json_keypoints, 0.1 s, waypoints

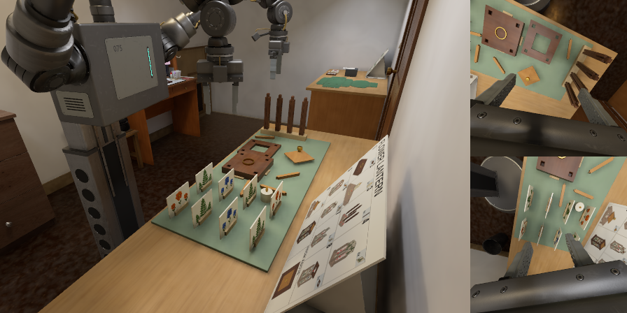R 463 -101 1111, -1 0 -100, 94 35 -1, 58. L 528 335 1134, 0 0 -100, 0 100 0, 110. Base. Camera 704 -717 1312, -28 84 -46, 95 31 -1
{"right": {"points": [463.5, -101.3, 1231.3, 426.0, -115.0, 1111.5, 499.4, -87.8, 1111.1]}, "left": {"points": [528.0, 334.9, 1253.8, 527.9, 399.9, 1133.8, 528.0, 269.9, 1133.8]}, "base": [0.0, 0.0, 0.000]}

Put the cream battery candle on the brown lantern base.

{"right": {"points": [475.9, -97.5, 1219.8, 437.6, -106.5, 1099.8, 513.5, -87.6, 1099.7]}, "left": {"points": [527.2, 334.8, 1253.2, 527.1, 399.8, 1133.2, 527.2, 269.8, 1133.2]}, "base": [0.8, 0.0, 0.000]}
